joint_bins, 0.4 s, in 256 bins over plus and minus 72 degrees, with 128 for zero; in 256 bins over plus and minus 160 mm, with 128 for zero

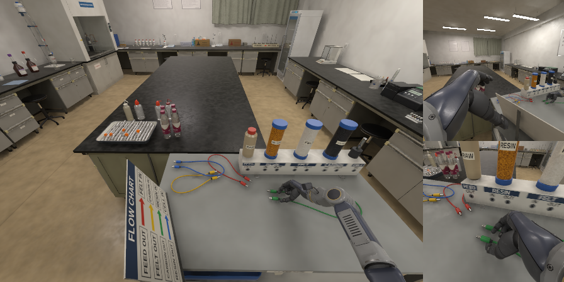R joints 66 41 -67 63 77 -51 -10, 563 -321 38, 5 55 -84, 100 -9 0, 16, tips 14 25 125, 15 68 125, 6 43 75, -10 40 66, -21 39 60. L joints 100 55 -17 91 120 -108 0, 262 442 451, 36 -71 -61, -86 0 -50, 96, tips 15 12 123, 21 -106 124, 4 -106 125, -13 -107 122, -28 -104 102. Torso joints 750. Base. Head 0 38. Camera 119 1 704, 79 0 -61, 1 -100 0

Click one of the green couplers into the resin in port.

126 125 128 126 126 132 127 43 128 128 128 128 128 128 128 128 128 128 128 128 128 128 128 128 128 128 128 128 128 128 255 128 128 128 128 128 128 128 128 128 128 128 128 128 128 128 128 128 128 128 128 128
